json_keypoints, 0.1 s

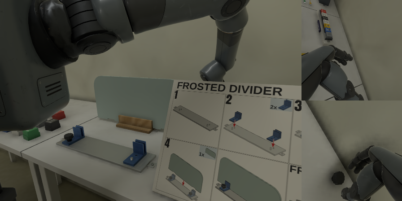R 494 -625 61, -10 -34 -94, 96 -26 -1, 46, tips 16 15 124, 26 78 125, 6 78 125, -13 40 67. L 538 126 374, 54 -75 -38, -63 -66 40, 96, tips 17 13 122, 29 -106 123, 6 -107 125, -18 -107 121. Base. Camera -323 -357 363, 96 5 -28, 4 -100 -5
{"right": {"points": [505.3, -584.5, 173.7, 461.6, -616.1, 61.5, 525.4, -633.5, 61.1], "thumb": [16.3, 15.3, 123.6], "index": [26.4, 77.8, 124.6], "middle": [5.6, 78.1, 124.7], "ring": [-13.1, 40.5, 66.6]}, "left": {"points": [473.0, 215.5, 419.0, 501.4, 87.2, 396.9, 574.8, 163.9, 350.3], "thumb": [16.8, 12.6, 122.0], "index": [29.1, -106.0, 123.5], "middle": [5.6, -106.9, 124.6], "ring": [-18.0, -107.0, 121.0]}, "base": [0.0, 0.0, 0.000]}

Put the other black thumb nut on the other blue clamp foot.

{"right": {"points": [505.8, -584.0, 173.7, 462.0, -615.3, 61.4, 526.0, -632.9, 60.9], "thumb": [16.4, 15.1, 123.6], "index": [26.1, 78.0, 124.6], "ring": [-13.2, 40.5, 66.7]}, "left": {"points": [473.2, 215.6, 418.9, 501.6, 87.3, 396.9, 575.0, 164.0, 350.2]}}
